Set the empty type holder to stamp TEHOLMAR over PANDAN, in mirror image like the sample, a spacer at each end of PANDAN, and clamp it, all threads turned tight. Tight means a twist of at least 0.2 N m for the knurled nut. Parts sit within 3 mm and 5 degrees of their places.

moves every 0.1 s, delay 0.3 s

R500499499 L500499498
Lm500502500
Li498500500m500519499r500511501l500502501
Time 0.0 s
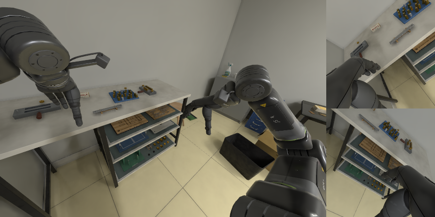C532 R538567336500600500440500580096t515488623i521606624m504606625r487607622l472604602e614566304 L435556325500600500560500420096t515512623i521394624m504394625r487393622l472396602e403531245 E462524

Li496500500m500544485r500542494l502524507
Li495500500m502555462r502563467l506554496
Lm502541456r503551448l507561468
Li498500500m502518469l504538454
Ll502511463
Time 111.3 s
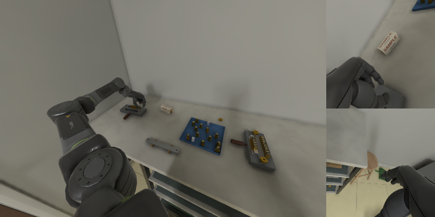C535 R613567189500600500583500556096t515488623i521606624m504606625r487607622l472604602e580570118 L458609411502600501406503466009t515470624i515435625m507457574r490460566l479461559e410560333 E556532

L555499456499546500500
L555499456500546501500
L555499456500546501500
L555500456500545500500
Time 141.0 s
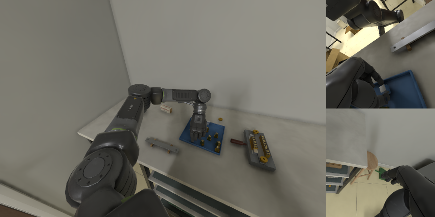C535 R613567189500600500583500556096t515488623i521606624m504606625r487607622l472604602e579570118 L532619349500600500531500595010t515471625i515435626m506456574r490459566l478460559e470559357 E556532

Lt500494500i501506500
Lt500494500i501506500
Lt500495498i500505498
Lt501490496i501510496m500500497r500500498l501500499
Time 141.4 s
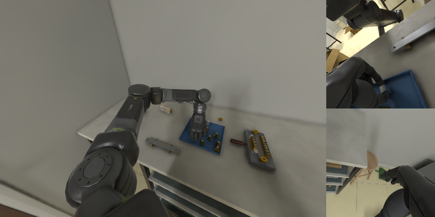C535 R613567189500600500583500556096t515488623i521606624m504606625r487607622l472604602e579570118 L532619349500600500531500595004t515467625i516440626m506456574r490459566l478460559e470559357 E556532

Lt501485494i502514494r500500497l501500497
Lm500500497
L500498500m500500497r500500497
L500494500m500500497r500500497l500500498
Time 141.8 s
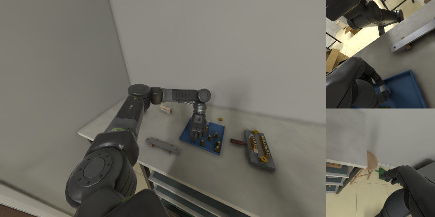C535 R613567189500600500583500556096t515488623i521606624m504606625r487607622l472604602e579570118 L532619349500600500531500595002t515465624i516441625m506456572r490459564l479460558e470559357 E556532

L500487500m500500497l500500498
L499478500500499500500m500500497r500500497l500500498
L497472501500497500500m500500497l500499498
L491471506499492500500m500500497r500499497l500499498
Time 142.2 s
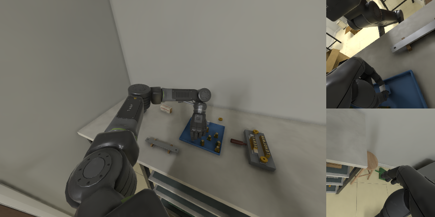C535 R612567189500600500583500556096t515488623i521606624m504606625r487607622l472604602e579570118 L532617349501600500531500595001t515465624i516441625m507456569r490460561l479460555e470558357 E556532

L483477512499485501500e477493499
L472487521499475501500m500500497r500499498l500499498e461497497
L464495527498466500500e447499493
L457500532498460500500
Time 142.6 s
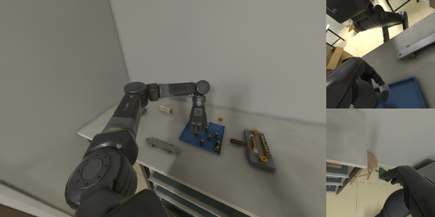C535 R613567189500600500583500556096t515488623i521606624m504606625r487607622l472604602e579570118 L529607351500600500521500598002t515465624i516441625m507456565r490459558l479459553e464555357 E556532

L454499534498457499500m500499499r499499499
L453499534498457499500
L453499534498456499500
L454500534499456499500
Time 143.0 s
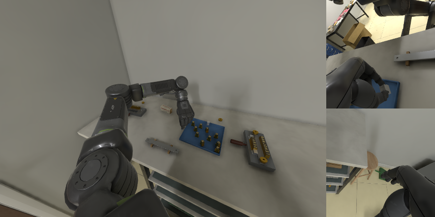C535 R613568189500600500583500556096t515488623i521606624m504606625r487607622l472604602e579570118 L514607363501600497470503595002t515465624i516441625m507456563r490458557l478459551e443557353 E556532

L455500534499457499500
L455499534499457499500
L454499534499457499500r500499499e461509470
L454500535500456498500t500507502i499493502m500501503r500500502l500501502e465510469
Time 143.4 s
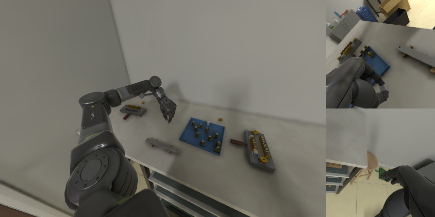C535 R613567189500600500583500556096t515488623i521606624m504606625r487607622l472604602e579570118 L496607376505600497421506562000t515459622i517448623m507455563r490458556l478459551e422560343 E556532

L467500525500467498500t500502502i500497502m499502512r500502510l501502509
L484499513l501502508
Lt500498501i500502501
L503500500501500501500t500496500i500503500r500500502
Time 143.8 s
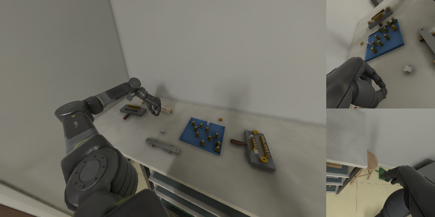C535 R613567189500600500583500556096t515488623i521606624m504606625r487607622l472604602e580570118 L479607389509600499401509510000t515462623i516444625m507456567r490459559l478460554e409563332 E555532

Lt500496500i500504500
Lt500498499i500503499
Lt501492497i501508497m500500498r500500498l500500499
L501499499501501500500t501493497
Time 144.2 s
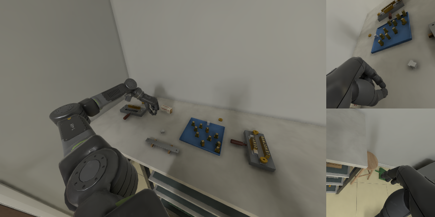C535 R613568189500600500583500556096t515488623i521606624m504606625r487607622l472604602e579570118 L478607390509600500401509507000t515459624i516446626m506457575r490460566l479461559e408563331 E556532

L503500497502503500500t500501499i500500499r500500499
L505500493506508500500t500510500i499491500m500500501r500500501l500500501
L507500487511516500500t500513501i499488501
L508499482516523498500t500511501i499489501
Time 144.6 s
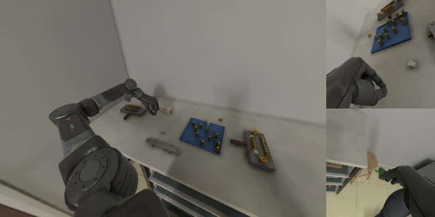C535 R613567189500600500583500556096t515488623i521606624m504606625r487607622l472604602e579570118 L478607390509600501401509508000t515459624i517447625m506457573r490460564l478461558e408563331 E556532

L509499477519528496500
L510500474521531494500
L510501474521532491500
Re500500500 L509502474520533488500e491514486
